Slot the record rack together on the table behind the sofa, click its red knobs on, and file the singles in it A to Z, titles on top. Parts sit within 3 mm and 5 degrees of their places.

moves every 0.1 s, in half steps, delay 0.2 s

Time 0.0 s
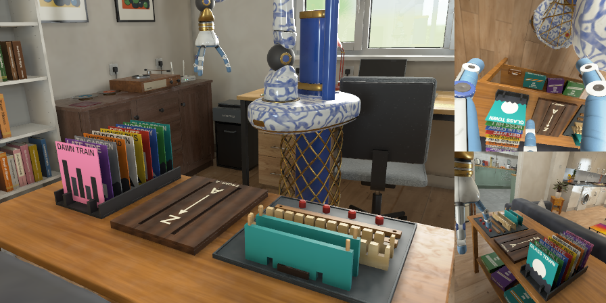C517 R480539641501600500566500425142t500418647i571541647m429541647e553446657

hold
R504498487500506500500t500506500i495497500m505497500
R511494466500516500500t500512500i490494500m510494500
R518504442500526500500i490494500m510494500
R522520426500534500500t500509499i491495499m509495499
R525532421500536500500t500506500i491495500m509495500
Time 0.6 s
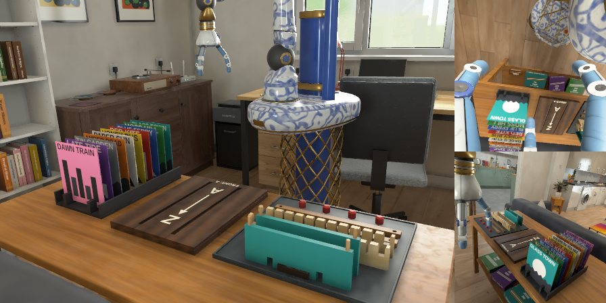C517 R481539636500600501559500419131t500427647i564537647m436537647e554446657

R526538419497538500500t500506500i490495500m510495500
R526540419497538500500t500506500i490494500m510494500
R524542419499538499500t500507500i490494500m510494500
R525544421499536499500t500507500i490494500m510494500
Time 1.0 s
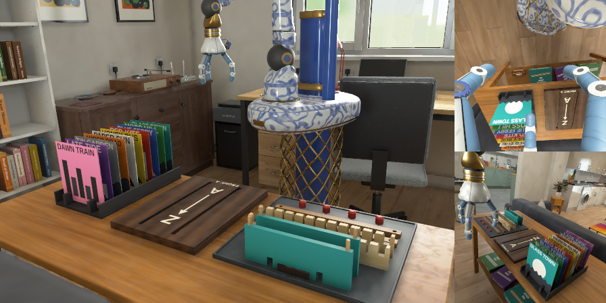C517 R488547617500600501531501405106t500436647i551530647m449530647e549446654

R525544421497536500500t500508500i490494500m510494500
R525544421497538500500t500508500i490494500m510494500
R524544422497538500500t500509500i490494500m510494500
R524544422497538500500t500509500i489494500m511494500
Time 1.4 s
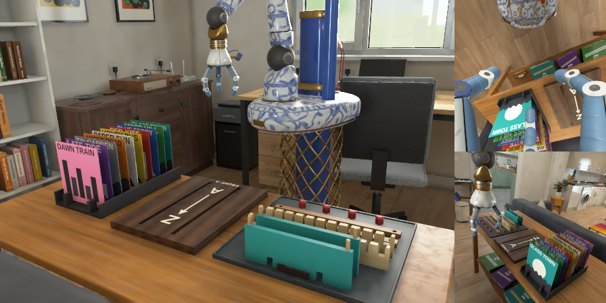C517 R493557600501600501504501400082t500445647i540523647m460523647e540448647

R525546423499536501500t500509500i489494500m511494500
R524546422500536500500t500512500i489494500m511494500
R524548422499538499500t500512500i489494500m511494500
R524548422497538500500t500512500i495497500m505497500
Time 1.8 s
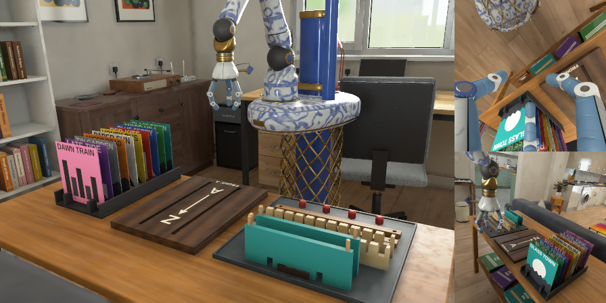C517 R498566585500600501479501402059t500455647i529517647m471517647e533450639

R524546425497538500500t500512500i495497500m505497500
R524546425499538501500t500512500
R524548425499538501500t500504498i492495497m508495497
R522548426497536500500t500513494i481489490m519489490
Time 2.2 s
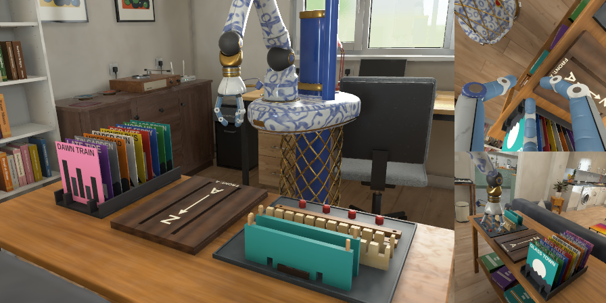C517 R503576568500600501452501412037t500470647i521513647m479513647e526457625

R521546428497534500500t500501500i499499500m501499500
R518538439499530501500t500508499i494497498m506497498
R512530456499522501500t500495503i511506505m489506505
R507518476497514500500t500499502
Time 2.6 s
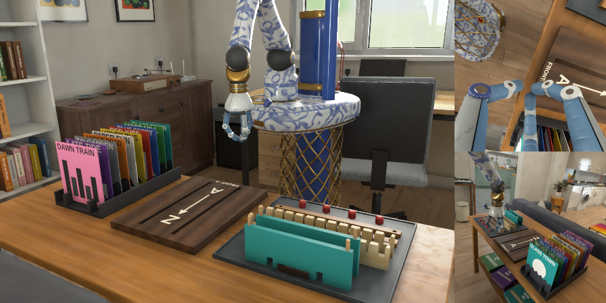C517 R509586552500600501430501428015t500479644i511506643m489506643e525466609

R503506491t500497502
hold
R500498500500500500500
hold
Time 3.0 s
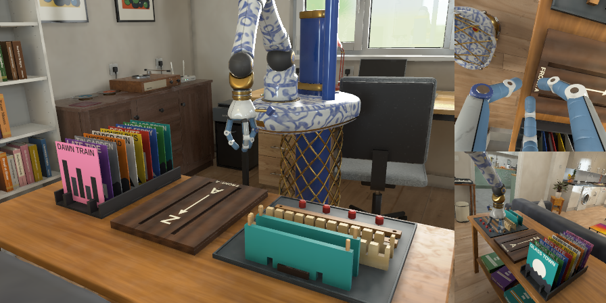C517 R510590547500600500424500435029t500477647i519511646m481511646e526470603

hold
B502502501
B507507505
B514513510
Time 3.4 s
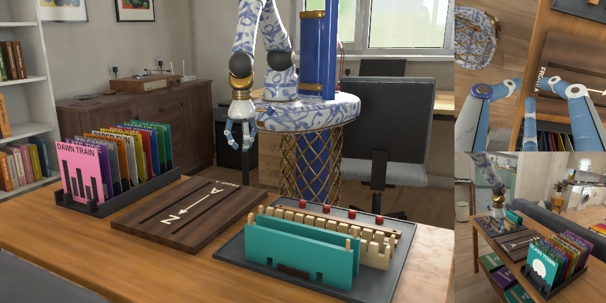C517 R510589547500600500424500435030t500477647i520511647m480511647e526470603

B520520515
B526526520
B531531523
B536535526
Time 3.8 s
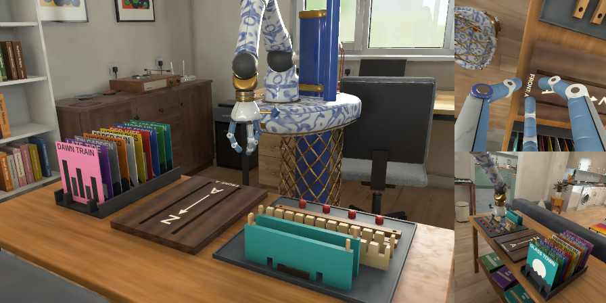C517 R514589533500600500427500431030t500477647i520511647m480511647e528470590

B539538529
B541541531
B541542531
B541542531
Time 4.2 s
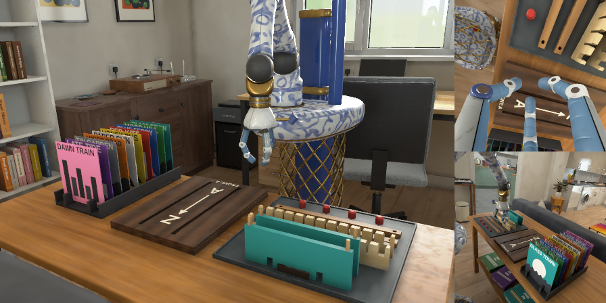C517 R525589506500600500433500425030t500477647i520511647m480511647e533470564

B540540530
B538538529
B535534526
B530530523
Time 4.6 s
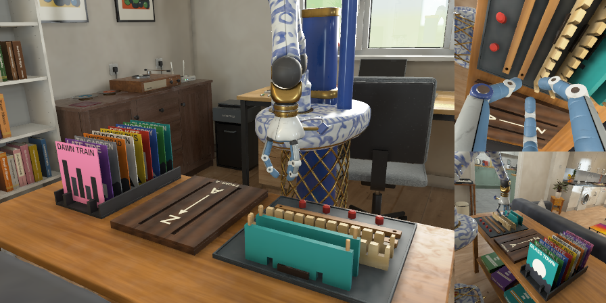C517 R538589478500600500441500420030t500477647i520511647m480511647e542470536

B524524518
B519519514
B513512509
B506506504
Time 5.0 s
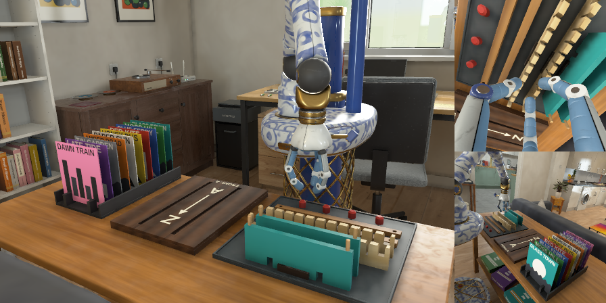C517 R549590461500600500445500416030t500477647i520511647m480511647e548470520

hold
hold
hold
hold
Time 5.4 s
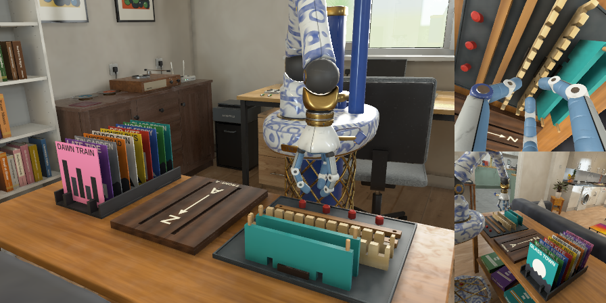C517 R550589459500600500446500416030t500477647i520511647m480511647e549470517

R504522503
R508548502500498500500
R510566501
R511572503500498500500
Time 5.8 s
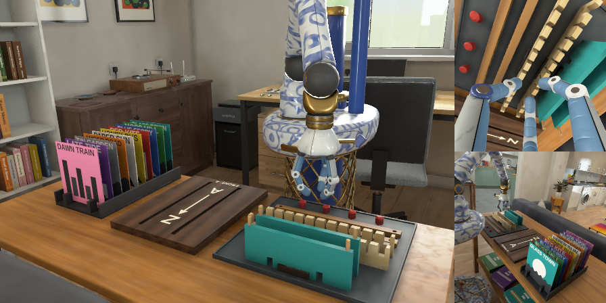C517 R550593459500600500446500416030t500477647i520511647m480511647e549471516

R509570504
R505560502t500503500i498499500m502499500
R500548500t500509500i493496500m507496500
R500538500t500506500i496498500m504498500
